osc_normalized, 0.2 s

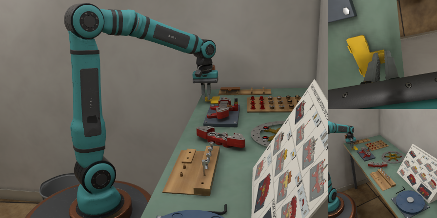R 517 350 27, 0 0 -100, -99 10 0, 11. Camera 550 -1178 505, -15 94 -32, 99 12 -9

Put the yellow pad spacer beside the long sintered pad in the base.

[0.007, -0.066, 0.233, -0.004, 0.004, 0.000, 0.85]
